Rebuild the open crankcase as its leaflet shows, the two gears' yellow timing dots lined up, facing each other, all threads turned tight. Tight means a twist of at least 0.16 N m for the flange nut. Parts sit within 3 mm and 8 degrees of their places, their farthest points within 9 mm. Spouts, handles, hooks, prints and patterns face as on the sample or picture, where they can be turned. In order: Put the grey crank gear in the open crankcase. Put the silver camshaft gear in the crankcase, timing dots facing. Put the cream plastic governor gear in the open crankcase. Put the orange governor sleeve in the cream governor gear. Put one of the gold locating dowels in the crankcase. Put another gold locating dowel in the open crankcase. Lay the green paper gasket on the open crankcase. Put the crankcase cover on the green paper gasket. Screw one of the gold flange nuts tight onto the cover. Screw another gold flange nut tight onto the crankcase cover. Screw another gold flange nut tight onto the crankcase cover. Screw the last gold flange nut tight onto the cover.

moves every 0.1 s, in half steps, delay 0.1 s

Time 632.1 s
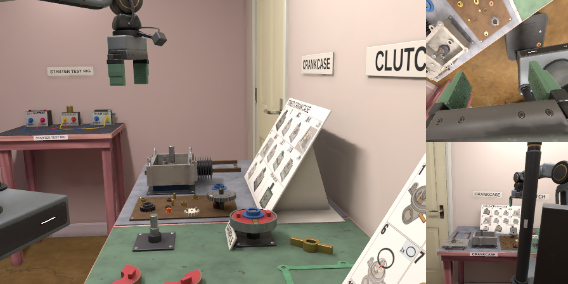C510 R447509505501600500463500407094e371459468

hold
R500494500
R503486500500500500460
R514484495500498500460
R529486491500496500460
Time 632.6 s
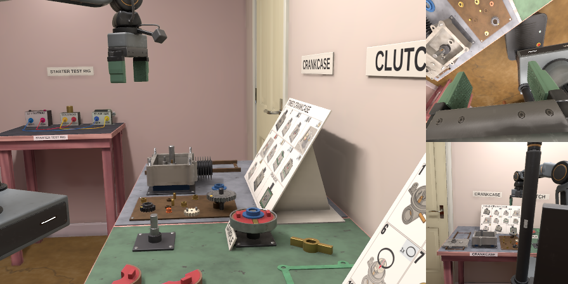C510 R449507504501600500464500407078e372459468

R534500491500496500460
R529520494500498500465
R518542496
R507562498
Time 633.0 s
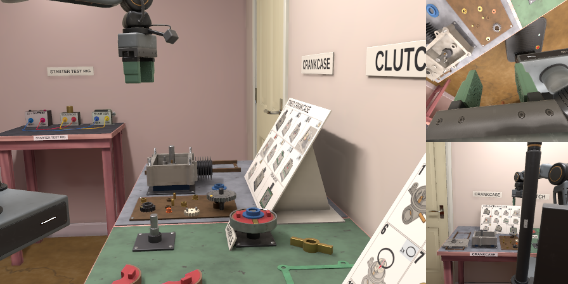C510 R454511503500600500466500406046e376460470

R500574497
R498576499
R498578499
R499578502
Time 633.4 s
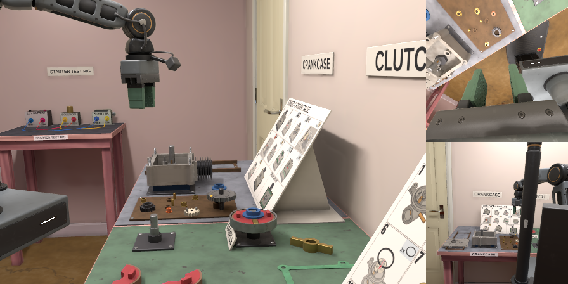C510 R454530503500600500466500406038e378460470

R499578502
R500578500
R498578499
R498578499
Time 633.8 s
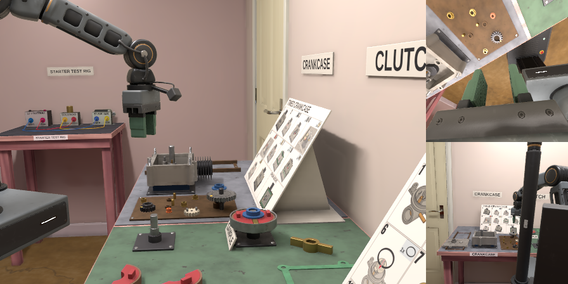C510 R454546503500600500466500406038e383462472

R498578499
R500578500
R500578500
R498578499
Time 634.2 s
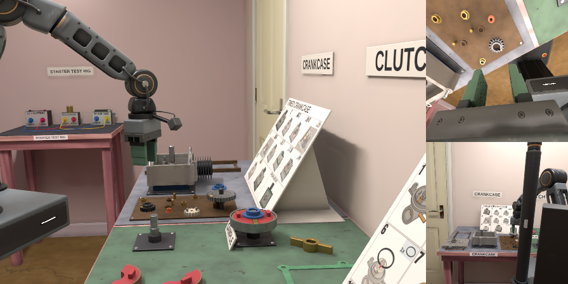C510 R454563503500600500466500406038e390465476

R500568500
R500556500
R500540500
R498526499
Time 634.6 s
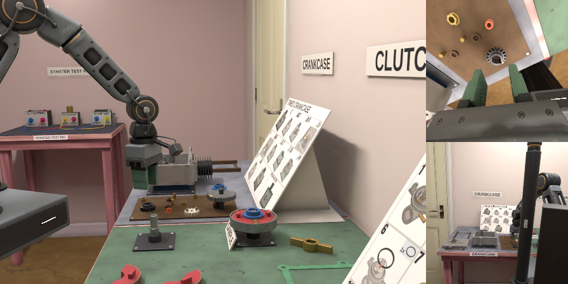C510 R454577503500600500466500406038e397469479

R498516499
R500510500
hold
hold
